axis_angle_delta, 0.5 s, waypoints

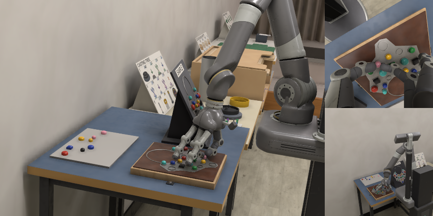R 329 202 881, 7 12 -99, 50 86 14, 8, tips 0 -18 158, 30 110 168, 0 13 160, -30 111 168. Camera 74 1777 1525, 24 -93 -29, -96 -28 8

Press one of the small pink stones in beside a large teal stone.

position: 0.1 0.1 -1.3; rotation: -0.85 0.52 0.03 2.6; gripper: 0.0; thumb: 0.0 1.3 -0.7; index: 0.0 -1.4 0.8; middle: 0.0 -2.0 -1.2; ring: 0.0 -1.4 0.8
